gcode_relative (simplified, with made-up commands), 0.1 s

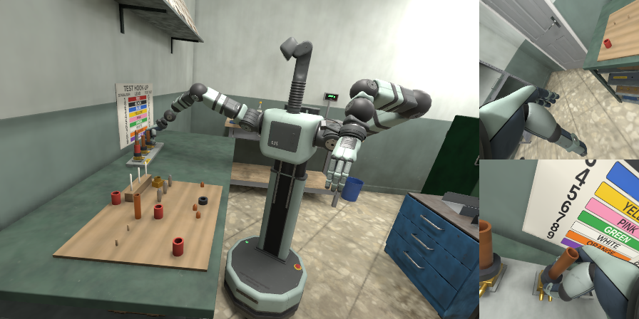R 269 -766 64, 33 6 -94, 16 -99 0, 29, tips 12 18 104, 20 60 105, 5 59 105, -8 34 49. L 504 266 242, 0 0 -100, -100 0 0, 81, tips 13 10 103, 18 -89 104, 3 -89 105, -11 -90 102. Base. Camera 1087 291 455, -83 -44 -34, -50 86 11

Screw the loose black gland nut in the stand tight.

T1 G91 G1 X0.0 Y0.4 Z-0.4 A0.2 B0.1 C-12.3 S14.2
